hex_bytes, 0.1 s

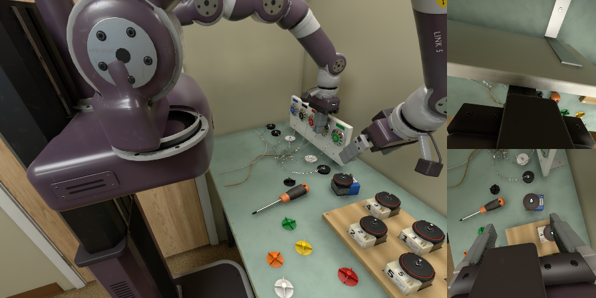R 301 322 436, -11 83 54, 98 0 19, 94. L 299 403 713, -8 100 -3, 27 -1 -96, 5. Base. Camera 528, -6 53 84, 99 11 0

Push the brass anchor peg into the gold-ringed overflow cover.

800800800800800800000800800800800800800C4D800800800
